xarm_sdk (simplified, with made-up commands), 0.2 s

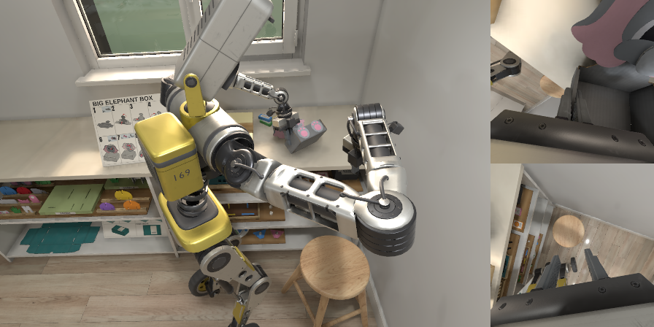R 373 -289 318, 21 0 -98, 0 -100 0, 46. L 491 171 84, 1 -36 -93, 100 4 0, 6. Base. Camera -195 -650 923, 36 65 -67, 85 -52 -5
right.set_servo_cartesian([372.5, -289.3, 317.9, 180.0, -12.0, 0.2])
right.set_gripper_position(359)
left.set_servo_cartesian([490.8, 171.3, 83.9, -179.9, 21.2, 92.1])
left.set_gripper_position(48)
base.move(0.0, 0.0, 0.0)

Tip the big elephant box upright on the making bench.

right.set_servo_cartesian([372.6, -289.4, 317.9, 180.0, -12.0, 0.2])
left.set_servo_cartesian([502.8, 181.1, 87.6, -179.8, 8.0, 88.1])
left.set_gripper_position(47)
